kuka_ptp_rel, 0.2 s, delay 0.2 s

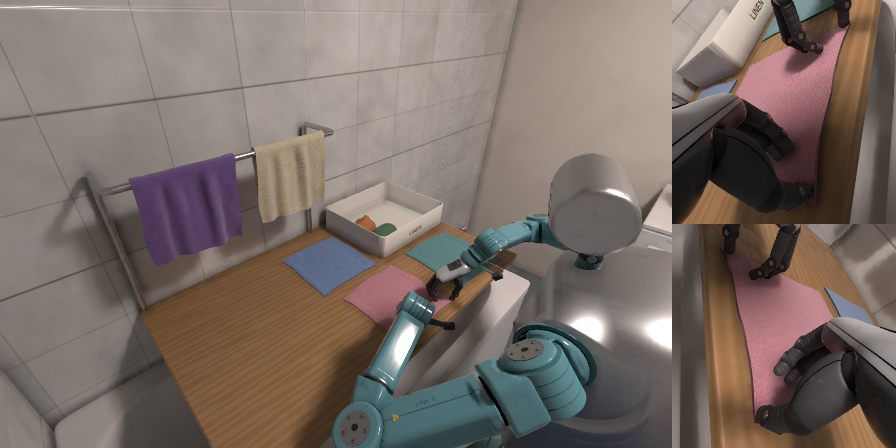R joints 71 50 -71 138 46 -69 40, 422 -98 17, 2 2 -100, 71 70 3, 36, tips 15 21 125, 21 72 125, 4 72 125. L joints 63 49 -62 136 47 -72 34, 428 101 17, 2 -2 -100, -70 71 -2, 36, tips 15 -21 124, 21 -72 125, 4 -73 125. Torso joints 185. Base. Camera 99 693 762, 61 -60 -51, -71 -71 -1

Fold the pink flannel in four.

R: PTP_REL {A1 0.13, A2 -0.47, A3 0.00, A4 -0.30, A5 0.00, A6 -0.20, A7 0.04}
R: GRIP(23.5)
R: SET_thumb({thumb_x 0.0, thumb_y 1.9, thumb_z 0.1})
R: SET_index({index_x 0.0, index_y -1.9, index_z 0.1})
R: SET_middle({middle_x 0.0, middle_y -2.0, middle_z 0.0})
L: PTP_REL {A1 0.17, A2 -0.41, A3 -0.04, A4 -0.32, A5 0.00, A6 -0.15, A7 -0.02}
L: GRIP(25.0)
L: SET_index({index_x 0.0, index_y 2.0, index_z 0.0})
L: SET_middle({middle_x 0.0, middle_y 2.0, middle_z 0.0})
